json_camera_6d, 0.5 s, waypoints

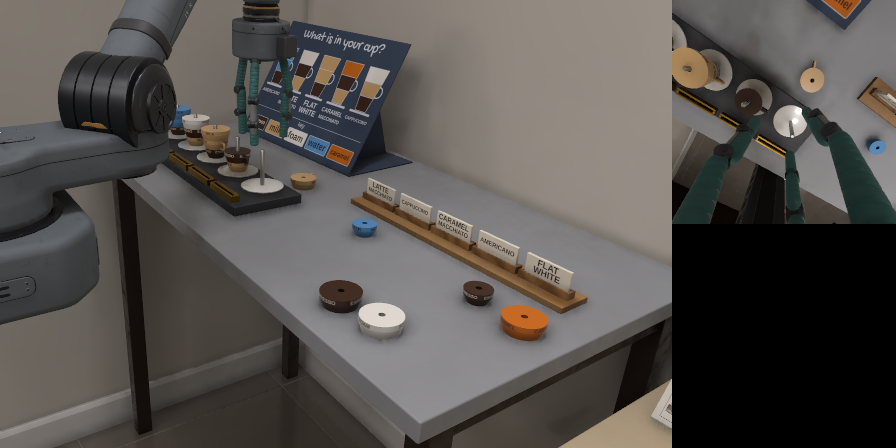R -140 -171 1199, -5 91 40, 92 -11 37, 74. Base. Camera 444, 5 -92 -39
{"arm": {"position": [-0.140, -0.171, 1.199], "rotation": [-0.385, -0.389, 0.837, 0.921, -0.108, 0.373], "gripper": 0.074}, "base": [0.000, 0.000, 0.000]}

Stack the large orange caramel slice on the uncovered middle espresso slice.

{"arm": {"position": [-0.014, -0.114, 1.065], "rotation": [-0.383, -0.384, 0.840, 0.922, -0.102, 0.374], "gripper": 0.074}, "base": [0.000, 0.000, 0.000]}
